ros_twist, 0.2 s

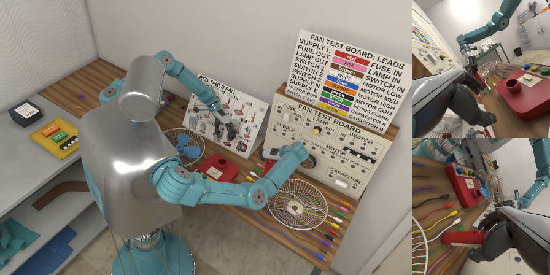R 587 -162 128, 37 21 -91, -49 87 1, 52, tips 15 13 125, 21 81 126, 4 80 125. L 506 84 119, -11 -37 -92, -27 90 -33, 60, tips 15 -9 124, 21 -84 125, 4 -84 125. Base. Camera -235 -810 1281, 41 57 -71, 83 -56 2

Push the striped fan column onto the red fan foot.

right_twist: {linear: {x: 0.000, y: 0.000, z: 0.000}, angular: {x: 0.00, y: 0.00, z: 0.00}}
right_gripper: {position: 0.044}
right_thumb: {thumb_x: 0.000, thumb_y: 0.008, thumb_z: 0.000}
right_index: {index_x: 0.000, index_y: -0.013, index_z: 0.000}
right_middle: {middle_x: 0.000, middle_y: -0.015, middle_z: 0.000}
left_twist: {linear: {x: 0.000, y: 0.000, z: 0.000}, angular: {x: 0.00, y: 0.00, z: 0.00}}
left_gripper: {position: 0.060}
left_thumb: {thumb_x: 0.000, thumb_y: 0.000, thumb_z: 0.000}
left_index: {index_x: 0.000, index_y: 0.000, index_z: 0.000}
left_middle: {middle_x: 0.000, middle_y: 0.000, middle_z: 0.000}
cmd_vel: {linear: {x: 0.000, y: 0.000}, angular: {z: 0.00}}
